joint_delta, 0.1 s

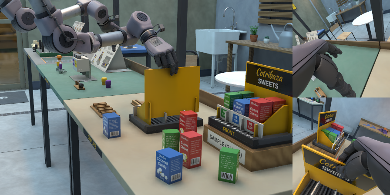R joints 20 2 76 -45 -90 109, 528 -425 218, 28 -20 -94, -28 -95 12, 0, tips 15 41 123, 21 55 124, 5 55 124, -12 43 56, -28 40 51. L joints 32 -13 74 147 64 -139, 686 99 251, 23 -4 -97, -83 -54 -17, 96, tips 15 12 123, 26 -105 124, 5 -106 125, -16 -106 122, -40 -102 103. Torso joints 652. Base. Camera -436 -1341 460, 65 72 -25, 74 -67 1

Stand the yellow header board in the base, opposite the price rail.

R497500484500514514501t503521490i499487494m500489494r500500500l500500500 B500500500
